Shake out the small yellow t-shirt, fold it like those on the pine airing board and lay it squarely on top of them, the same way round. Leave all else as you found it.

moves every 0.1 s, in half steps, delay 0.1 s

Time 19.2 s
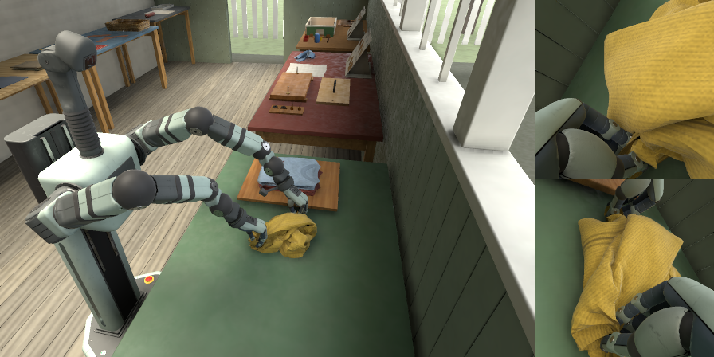C535 R485697444501600500599499514003t512531606i518550606m502544607r490539603e421609397 L520697475501600500411501545000t514468605i518455606m503458606r490461602e441610489

Rt506542475i499476488m502485491
hold
hold
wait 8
Le506498518
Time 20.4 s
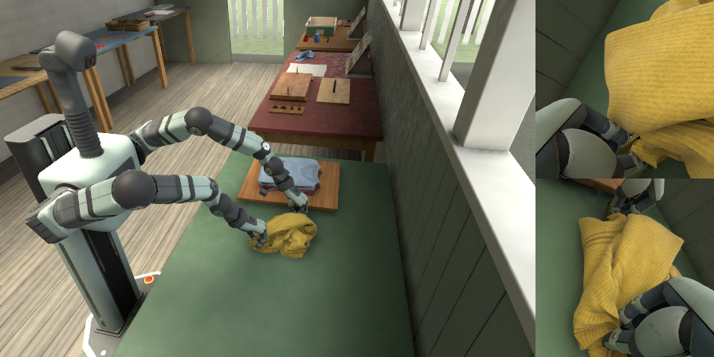C535 R485697444501600500599499514001t512534606i517548606m503545607r490538603e421609397 L520697475501600500411501545000t514468605i518455606m503458606r490461602e441610489

Le510492537
L496506500e511492547
Le511494549
Le511498549
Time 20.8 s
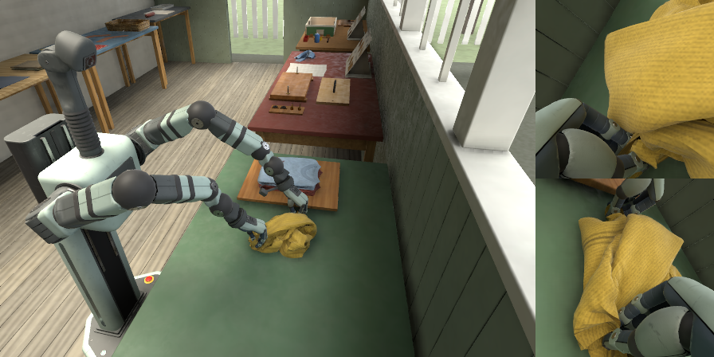C535 R485697444501600500599499514001t512534606i517548606m503545607r490538603e421609397 L520697475501600500411501545000t514468605i518455606m503458606r490461602e442608495

Le513504549
Le511508551
Le513514549
Le513518547
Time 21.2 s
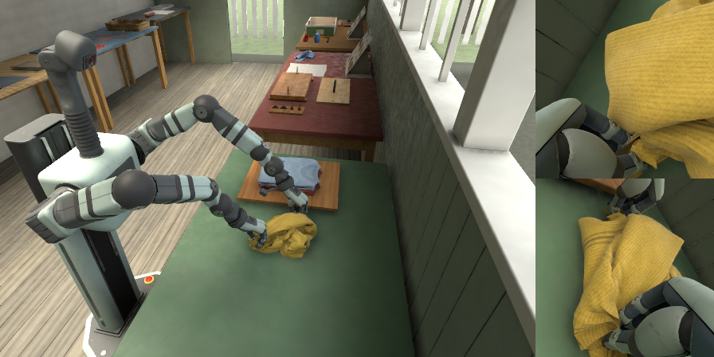C535 R485697444501600500599499514001t512534606i517548606m503545607r490538603e421609397 L520697475500600500411501545000t514468605i518455606m503458606r490461602e444607506

Le513522545
L496506500502500500500e512526543
Le512530541
Le512534539
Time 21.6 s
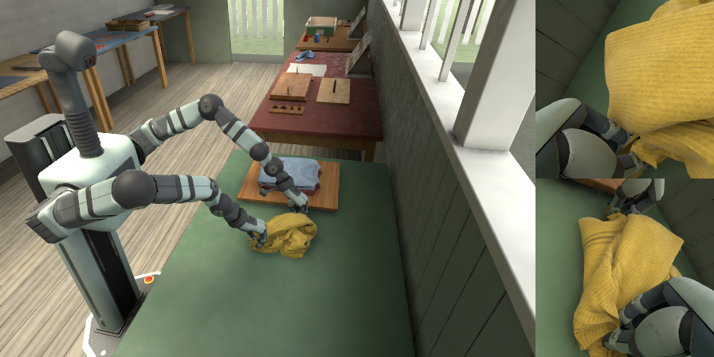C535 R485697444501600500599499514001t512534606i517548606m503545607r490538603e421609397 L520697475501600500411501545000t514468605i518455606m503458606r490461602e446610516

L498506498e512538535
Le511540531
R496500500 L496500500e508532523
R494484499 L494482499e499504510
